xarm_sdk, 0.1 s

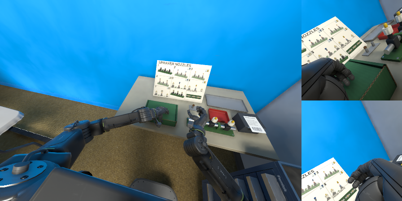R 504 -133 213, 88 40 -26, 45 -87 19, 38, tips 12 14 104, 18 65 105, 4 64 106, -10 65 102, -23 67 92. L 516 12 79, 16 -30 -94, -87 42 -28, 51, tips 14 -7 105, 18 -72 105, 3 -69 105, -11 -73 102, -23 -70 91. Base. Camera 131 18 643, 66 15 -73, 22 -98 0
right.set_servo_cartesian([504.2, -133.2, 212.9, 144.1, -71.0, 61.9])
right.set_gripper_position(402)
right.move_thumb(12.5, 13.8, 104.4)
right.move_index(17.7, 65.0, 105.2)
right.move_middle(3.8, 64.2, 105.6)
right.move_ring(-10.0, 65.1, 101.9)
right.move_little(-23.0, 67.2, 91.9)
left.set_servo_cartesian([516.3, 12.2, 79.4, -163.5, -10.9, -118.9])
left.set_gripper_position(539)
left.move_thumb(14.3, -6.8, 104.8)
left.move_index(17.6, -72.1, 105.4)
left.move_middle(3.3, -68.8, 105.2)
left.move_ring(-10.6, -72.5, 101.8)
left.move_little(-23.4, -69.8, 91.5)
base.move(0.0, 0.0, 0.0)

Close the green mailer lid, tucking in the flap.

right.set_servo_cartesian([504.3, -133.4, 246.2, 144.0, -71.0, 62.0])
right.set_gripper_position(403)
right.move_thumb(12.7, 14.3, 104.5)
right.move_index(17.6, 65.0, 105.2)
right.move_middle(3.8, 64.3, 105.7)
right.move_ring(-10.0, 65.2, 101.9)
right.move_little(-22.6, 66.9, 91.8)
left.set_servo_cartesian([516.3, 12.0, 113.7, -163.5, -10.9, -118.9])
left.set_gripper_position(551)
left.move_thumb(13.3, -6.8, 104.8)
left.move_index(17.6, -71.7, 105.4)
left.move_middle(3.3, -71.8, 105.2)
left.move_ring(-10.5, -73.2, 101.8)
left.move_little(-23.4, -74.8, 91.5)
